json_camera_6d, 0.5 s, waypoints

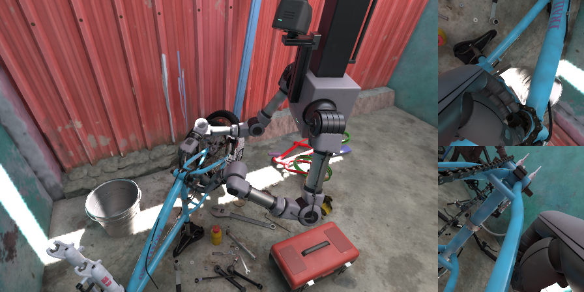R -174 97 1277, -27 91 31, -37 20 -91, 0, tips 14 39 123, 21 49 125, 5 49 124, -11 41 60, -27 38 55. L -119 147 1065, -90 -29 34, 10 -87 -48, 21, tips 15 -32 124, 22 -68 126, 5 -68 127, -11 -40 66, -27 -37 60. Base. Camera 1335, 1 -77 -64
{"right": {"position": [-0.174, 0.097, 1.277], "rotation": [0.887, 0.364, -0.285, -0.372, 0.198, -0.907], "gripper": 0.000, "thumb": [0.014, 0.039, 0.123], "index": [0.021, 0.049, 0.125], "middle": [0.005, 0.049, 0.124], "ring": [-0.011, 0.041, 0.060], "little": [-0.027, 0.038, 0.055]}, "left": {"position": [-0.119, 0.147, 1.065], "rotation": [-0.430, 0.393, -0.813, 0.102, -0.873, -0.476], "gripper": 0.021, "thumb": [0.015, -0.032, 0.124], "index": [0.022, -0.068, 0.126], "middle": [0.005, -0.068, 0.127], "ring": [-0.011, -0.040, 0.066], "little": [-0.027, -0.037, 0.060]}, "base": [0.000, 0.000, 0.000]}

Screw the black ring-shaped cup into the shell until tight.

{"right": {"position": [-0.174, 0.097, 1.277], "rotation": [0.887, 0.366, -0.283, -0.371, 0.198, -0.908], "gripper": 0.001, "thumb": [0.014, 0.043, 0.122], "index": [0.021, 0.052, 0.125], "middle": [0.005, 0.048, 0.124], "ring": [-0.011, 0.041, 0.060], "little": [-0.027, 0.038, 0.055]}, "left": {"position": [-0.119, 0.147, 1.065], "rotation": [-0.319, 0.947, -0.028, -0.314, -0.134, -0.940], "gripper": 0.020, "thumb": [0.015, -0.029, 0.125], "index": [0.022, -0.065, 0.125], "middle": [0.005, -0.065, 0.126], "ring": [-0.011, -0.040, 0.066], "little": [-0.027, -0.038, 0.060]}, "base": [0.000, 0.000, 0.000]}
